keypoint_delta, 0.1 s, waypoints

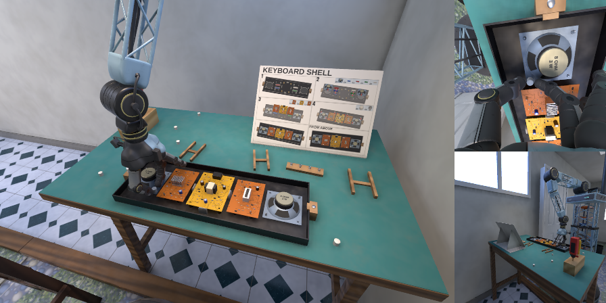R -247 484 488, 0 100 0, 44 0 90, 17, tips 0 -21 176, 30 119 161, 0 19 178, -30 118 163. Base. Camera 523, -2 60 80, 100 4 0

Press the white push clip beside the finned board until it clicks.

R503489504498500497502500505t500501500i500504496m500500500r500505496 B501500500
